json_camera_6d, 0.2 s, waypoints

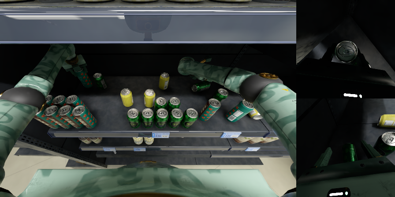R 368 -149 634, 81 9 58, 34 72 -60, 92. L -444 -171 650, -23 33 91, 81 -45 37, 57. Base. Head 0 50. Camera 525, 0 -64 -77
{"right": {"position": [0.368, -0.149, 0.634], "rotation": [0.470, -0.688, -0.553, 0.345, 0.719, -0.603], "gripper": 0.092}, "left": {"position": [-0.444, -0.171, 0.650], "rotation": [-0.534, -0.829, 0.165, 0.812, -0.450, 0.371], "gripper": 0.057}, "base": [0.000, 0.000, 0.000], "head": [0.001, 0.873]}

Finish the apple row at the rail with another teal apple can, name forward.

{"right": {"position": [0.367, -0.128, 0.658], "rotation": [0.468, -0.687, -0.556, 0.353, 0.722, -0.595], "gripper": 0.092}, "left": {"position": [-0.422, -0.148, 0.624], "rotation": [-0.376, -0.899, 0.224, 0.912, -0.317, 0.259], "gripper": 0.047}, "base": [0.000, 0.000, 0.000], "head": [-0.002, 0.872]}
